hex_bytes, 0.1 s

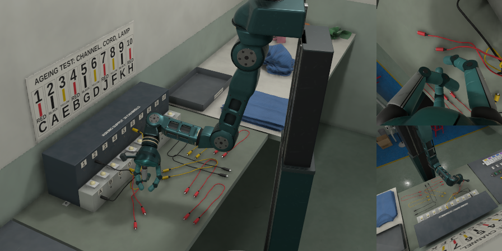R -126 1134 1358, -7 94 -33, 18 34 92, 28, tips 0 30 106, 16 9 152, -16 9 152. Base. Camera 2009, 1 53 84, 100 -3 0

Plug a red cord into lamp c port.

7ED7AF81A7FB7EA7C9CF88008008008008008008008008007FF8007C9
